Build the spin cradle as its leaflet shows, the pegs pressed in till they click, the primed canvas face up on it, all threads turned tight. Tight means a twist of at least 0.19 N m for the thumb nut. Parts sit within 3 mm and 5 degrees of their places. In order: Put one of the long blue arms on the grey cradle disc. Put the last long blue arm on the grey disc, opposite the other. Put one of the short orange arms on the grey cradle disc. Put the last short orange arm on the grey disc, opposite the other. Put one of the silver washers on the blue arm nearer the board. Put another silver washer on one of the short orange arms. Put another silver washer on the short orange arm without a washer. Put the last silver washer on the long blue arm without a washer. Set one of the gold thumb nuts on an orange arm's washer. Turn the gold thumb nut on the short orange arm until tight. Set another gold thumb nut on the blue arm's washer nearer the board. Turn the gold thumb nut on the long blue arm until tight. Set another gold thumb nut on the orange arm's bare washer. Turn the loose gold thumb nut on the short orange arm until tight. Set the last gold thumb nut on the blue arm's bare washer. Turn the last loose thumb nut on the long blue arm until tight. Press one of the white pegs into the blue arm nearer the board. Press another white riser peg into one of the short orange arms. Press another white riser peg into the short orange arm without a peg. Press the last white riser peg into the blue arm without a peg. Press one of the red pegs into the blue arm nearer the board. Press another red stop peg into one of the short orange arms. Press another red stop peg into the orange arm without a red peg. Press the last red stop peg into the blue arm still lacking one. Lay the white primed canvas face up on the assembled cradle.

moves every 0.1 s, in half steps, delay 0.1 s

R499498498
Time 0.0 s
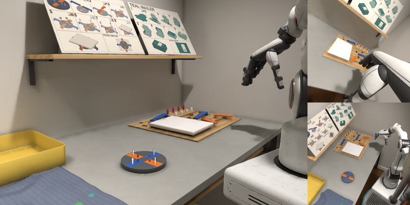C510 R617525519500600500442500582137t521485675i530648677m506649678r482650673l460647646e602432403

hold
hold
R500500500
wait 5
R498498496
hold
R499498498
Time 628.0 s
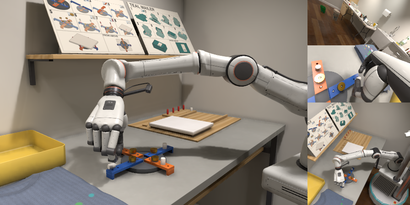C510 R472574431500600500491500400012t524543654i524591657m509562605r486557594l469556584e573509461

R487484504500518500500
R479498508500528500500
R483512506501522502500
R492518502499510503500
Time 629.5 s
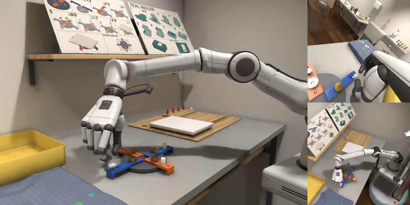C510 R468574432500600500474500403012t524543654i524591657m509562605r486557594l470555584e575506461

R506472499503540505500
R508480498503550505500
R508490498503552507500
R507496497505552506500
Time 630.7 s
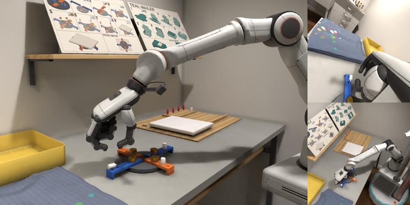C510 R469567431498599511404501471012t524543654i524591657m509562605r486557594l470555584e601478452

R503496496510546502500
R502496499509550500500
R499496498509552500500
R499496498511554499500
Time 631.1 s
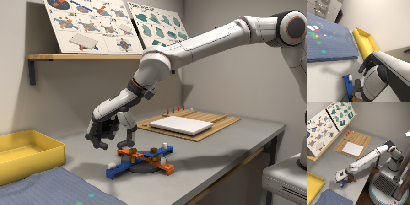C510 R470567431502599515400501506012t524543654i524591657m509562605r486557594l470555584e601478447

R501498497511552499500
R502498499510552497500
R501500502509552496500
R500504500509552496500
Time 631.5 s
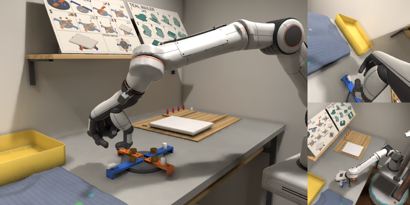C510 R470566431510598518413500550012t524543654i524591657m509562605r486557594l470555584e591488438

R505520502508550494500
R508536503506544495500
R509540505505526496500
R507532505
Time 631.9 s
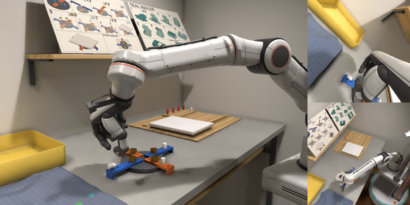C510 R471570431518597516433500575012t524543654i524591657m509562605r486557594l470555584e583500434

R506516504502502499500
R504506503
hold
hold
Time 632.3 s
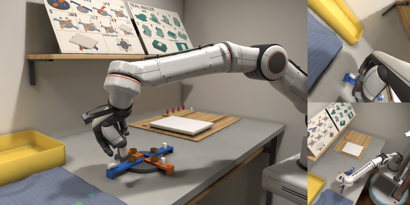C510 R472575432520597517437500577012t524543654i524591657m509562605r486557594l470555584e581502433

R503498501
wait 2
R502500499
R499504498
R496508497
R496508497
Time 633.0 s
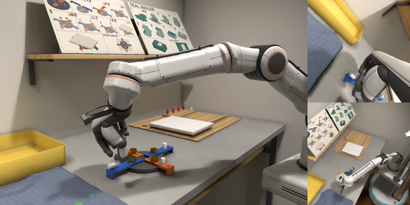C510 R471575431520596517437500577012t524543654i524591657m509562605r486557594l470555584e580504433

R498506496498500501500
R498506496
R499508498
R499510498
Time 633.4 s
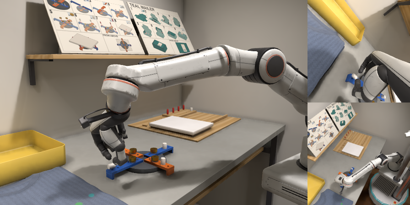C510 R470577431520597516437500577012t524543654i524591657m509562605r486557594l470555584e580505432

R499510498
R500510500
R500508500
R500508500
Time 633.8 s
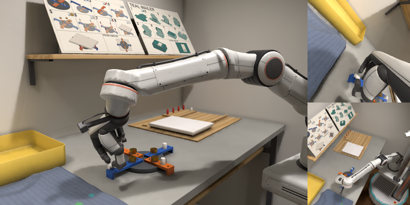C510 R469580430520597516437500577012t524543654i524591657m509562605r486557594l470555584e579506432

R500508500
R503510501
R503510501
R503510501
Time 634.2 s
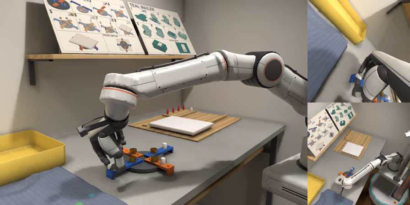C510 R469582430520597516437500577012t524543654i524591657m509562605r486557594l470555584e579507432

R503498501t500499501
Rt501499502
hold
hold
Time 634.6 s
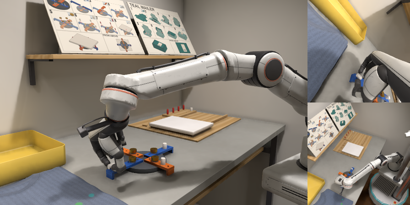C510 R469582430520597516437500577012t524543654i524591657m509562605r486557594l470555584e579507432

hold
Rt500499501
Rt500504501i500495500
Rt500504500
Rt500504500i501495500
Ri501495500
Ri500495500
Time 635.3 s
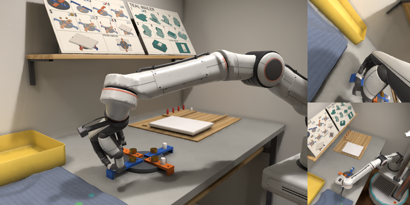C510 R469582430520597516437500577007t524547654i525587657m509562605r486557594l470555584e579507432

Rt500502501i500495500
Rt500503501i500494500
Rt500499500i500499499
Rt501501499i501498498m500500499r500500499
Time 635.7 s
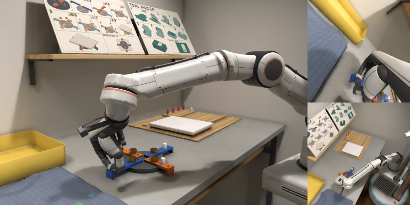C510 R469582430520597516437500577003t524549655i525582658m509562605r486557594l470555584e579507432

Rt501503498i501496497m500500496r500500496l500501497
Rt501505498i501494497m500500495l501501496
Rm500500495r500500496l501501496
Ri500496499m500500496r500500496l501501496
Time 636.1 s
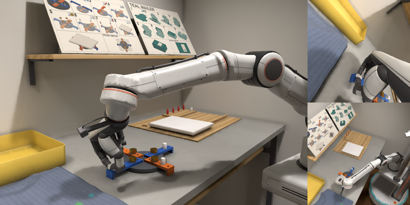C510 R469582430520597516437500577002t524549654i526581656m509562601r486557590l470556581e579507432

Rt501503500i500498500m500500496r500500496
R503500501t501502500m500500496r500501496l500501497
Rm500500496l500501497
R503502501t501503499i501497498m500501497r499501497
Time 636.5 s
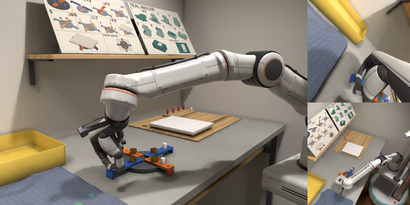C510 R469582430520597516437500577002t524549654i526581657m509562596r486557586l470557577e579507432

Rt501504499i501496498m500501497r499501498l500501498
Rm500501497r500501497l500501498
Rt501505499i501495498m500501497l500501498
Rt501505498r500502498
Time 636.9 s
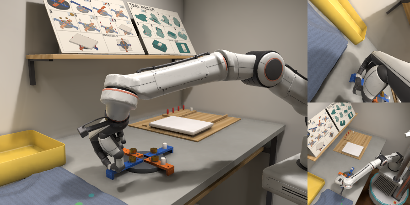C510 R469582430520597516437500577002t524549654i526581657m509563591r486558582l469559574e579507432

Rr499502498l500500499
Rt501506498i500494497m500500499
R501496502r500501499
R501488502
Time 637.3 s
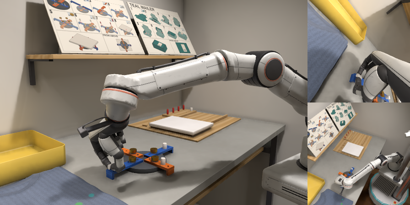C510 R469582430520597516437500577002t524549654i526581656m509564590r485560580l469559573e579507432

R503478501t501505498i501495498r500501499
R503468501t501503499i501497499
R513460514500502500500t501502499m500499502r500500502l501499501
R529452533498508501500m500499504r500499503l501499503
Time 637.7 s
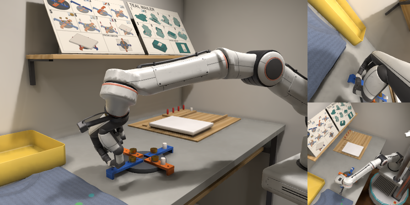C510 R470577430520597516437500577003t525549654i526581657m509564589r486561580l469559573e580504433

R547454553497512504500i500497499m500499504r500499503
R562472570495516504500t500503499
R574484580495518504500t500504499
R580486588496520506500
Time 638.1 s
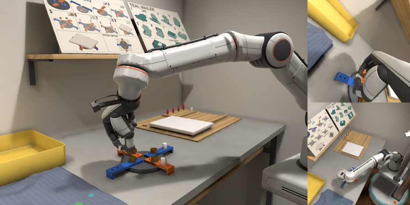C510 R481570443518598511445501583002t525548654i526581657m509563593r486560583l469558575e592487441

R584484593498522505500t501505499i501496498m500501499r500500499l501500499
R587484594498522505500t501505498i501495497m500501497r500501498l501501498
R587486594498522505500t501506498i501494497r499501497l500501498
R588486595498524505500m500500498l500501498
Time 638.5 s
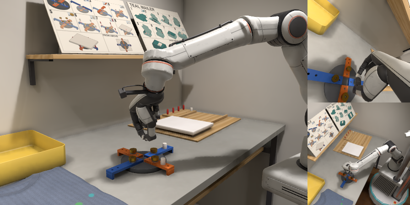C510 R499567463514599506459500591002t525549654i526581657m509564591r486560582l469559574e608473450

R585486595498524505500m500500498
R584486593499522507500r500501499
R585488595501522506500
R588492595500522504500
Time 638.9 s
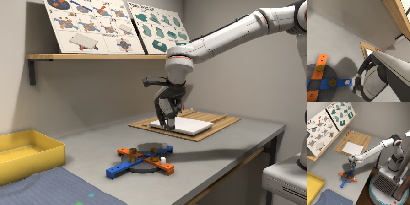C510 R517565483508600501475501597002t525549655i526581657m509564589r485561580l469559573e625465457

R587494594500522504500
R584494593501522506500
R584496593501522506500
R587500594503524505500
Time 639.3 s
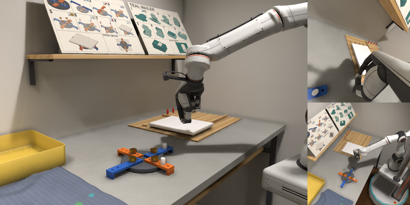C510 R534564501503600499489501599002t525549655i526581657m509564589r486561580l469559572e637462460

R587502594503524507500
R584504593503522507500
R585506595503522507500
R585508595503524507500
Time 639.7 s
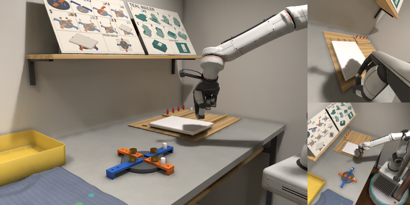C510 R555565523496600499508501600002t525549655i526581657m509564589r486561580l469559572e651461458

R585510595505524506500
R585512595505522506500
R586514592505522506500
R586516592505524506500
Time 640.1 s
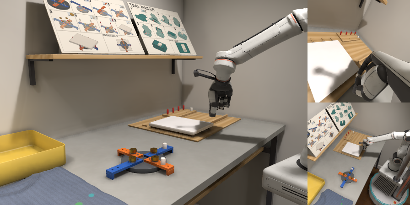C510 R571568541490600501522502597002t525549655i526581657m509564589r486561580l469559572e654461457

R585518595507524505500
R583520591506522504500
R583520591506522504500
R584518593507524505500
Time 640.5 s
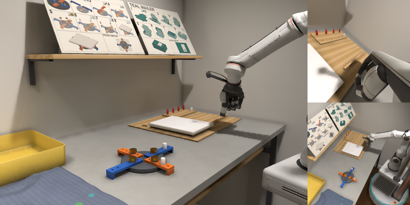C510 R592573563484599505540502592002t525549655i526581657m509564589r486561580l469559572e651461459

R585518595507524505500
R582518592509522505500
R577520587509522505500
R569522574508520503500
